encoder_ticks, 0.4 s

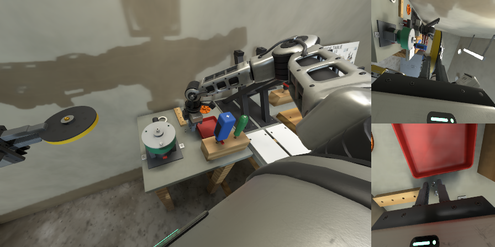R joints 92 49 -121 96 -92 60 -33, 443 -268 28, 0 0 -100, -99 17 0, 21. L joints 94 58 -121 84 15 73 -28, 452 170 260, -8 -100 0, 0 0 100, 13. Torso joints 470. Base. Head -30 48. Camera 108 -39 502, 58 -33 -74, -50 -87 0
3092,2610,670,3139,1000,2731,1667,21,3123,2706,676,3002,2213,2873,1735,13,470,0,0,2048,1708,2593

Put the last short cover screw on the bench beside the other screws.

3167,2643,700,3203,1032,2815,1695,21,3122,2706,677,3002,2215,2874,1734,0,470,0,0,2048,1708,2593
